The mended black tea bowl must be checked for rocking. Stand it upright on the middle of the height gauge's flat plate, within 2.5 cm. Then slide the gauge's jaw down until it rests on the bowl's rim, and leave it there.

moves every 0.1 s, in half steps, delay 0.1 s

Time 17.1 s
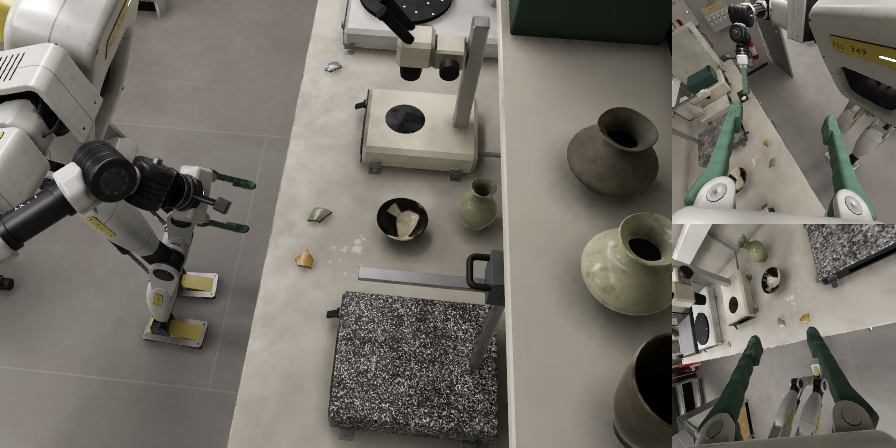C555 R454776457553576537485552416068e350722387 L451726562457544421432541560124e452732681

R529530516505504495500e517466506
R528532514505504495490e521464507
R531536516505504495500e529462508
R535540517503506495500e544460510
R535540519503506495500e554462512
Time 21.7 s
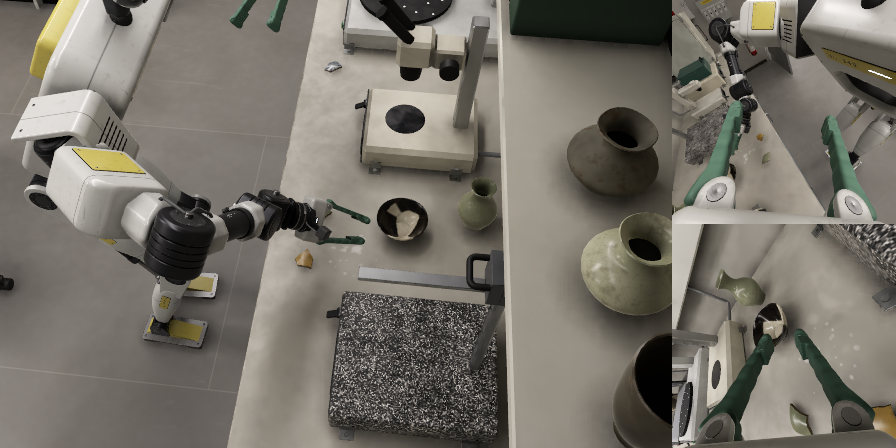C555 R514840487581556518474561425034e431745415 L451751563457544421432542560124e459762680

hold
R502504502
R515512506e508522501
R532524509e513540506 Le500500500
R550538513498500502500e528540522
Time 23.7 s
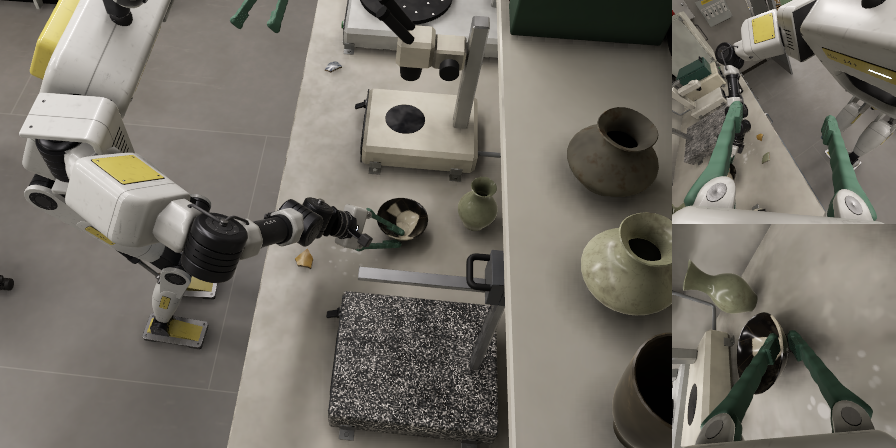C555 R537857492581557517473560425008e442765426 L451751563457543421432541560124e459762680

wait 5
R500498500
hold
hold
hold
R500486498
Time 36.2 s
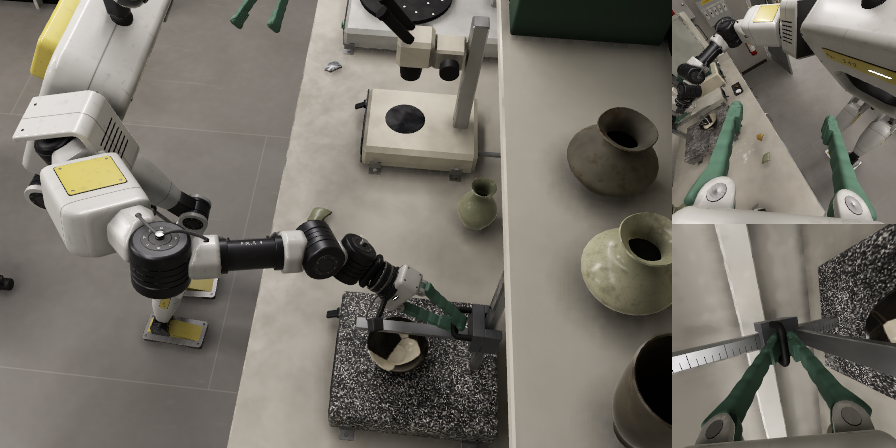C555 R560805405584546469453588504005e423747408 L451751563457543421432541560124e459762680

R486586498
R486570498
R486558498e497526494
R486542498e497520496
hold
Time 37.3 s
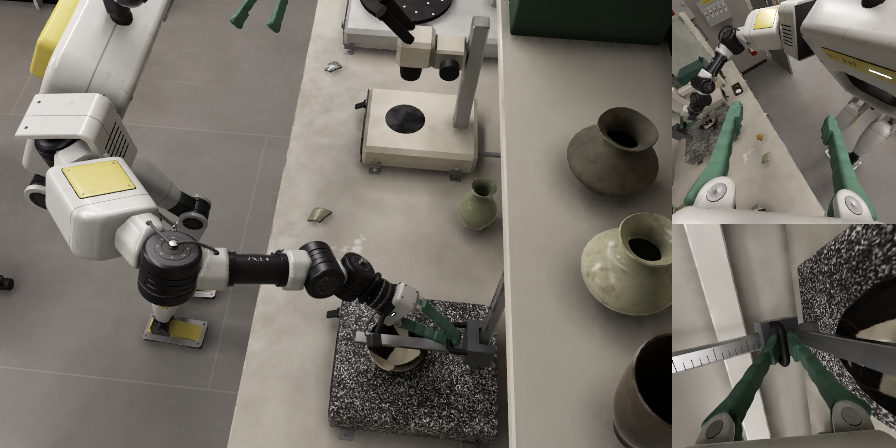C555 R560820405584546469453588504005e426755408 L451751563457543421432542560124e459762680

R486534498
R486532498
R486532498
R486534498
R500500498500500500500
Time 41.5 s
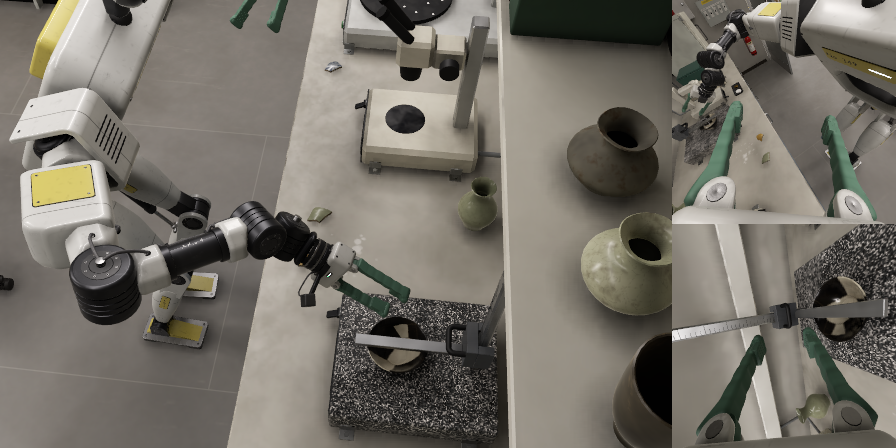C555 R528801416584546469453588504061e403746395 L451751563457544421432542560124e459762680

done
